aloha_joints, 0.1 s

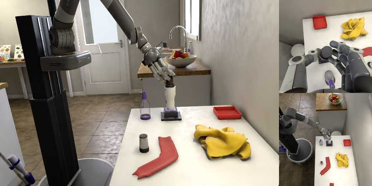R joints 36 36 35 122 57 -23 33, 675 -63 235, 61 -7 -79, -10 -99 0, 30, tips 0 -24 175, 30 21 177, 0 29 179, -30 21 177. Torso joints 886. Camera 750 -1204 496, -20 94 -29, 98 18 -7
[0.636, 0.636, 0.619, 2.129, 0.994, -0.404, 0.578, 0.20, 0.000, -0.024, 0.175, 0.030, 0.021, 0.177, 0.000, 0.029, 0.179, -0.030, 0.021, 0.177, 0.886]

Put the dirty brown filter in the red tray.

[0.635, 0.633, 0.617, 2.128, 0.996, -0.402, 0.576, 0.10, 0.000, -0.017, 0.173, 0.030, 0.019, 0.177, 0.000, 0.016, 0.176, -0.030, 0.020, 0.176, 0.886]
